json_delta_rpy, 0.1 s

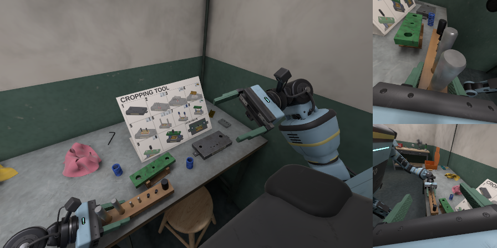R 371 -297 322, 18 97 -15, 93 -12 35, 110. L 436 34 33, 1 -89 -45, -100 0 -1, 50. Base. Head -32 39. Camera 177 -45 545, 66 -41 -63, -53 -85 0

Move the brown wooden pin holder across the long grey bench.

{"left": {"position": {"x": 0.3, "y": -0.2, "z": -1.0}, "grip": 0.36}}
